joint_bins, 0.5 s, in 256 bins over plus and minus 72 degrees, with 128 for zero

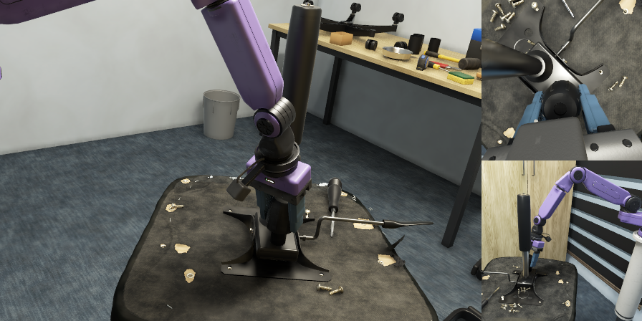R joints 18 -34 64 86 43 22 -89, 574 137 803, 15 31 -94, 90 -43 0, 50. Camera 580 -610 1247, -11 90 -42, 98 16 10

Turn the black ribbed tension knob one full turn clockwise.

120 132 124 140 138 109 156 166
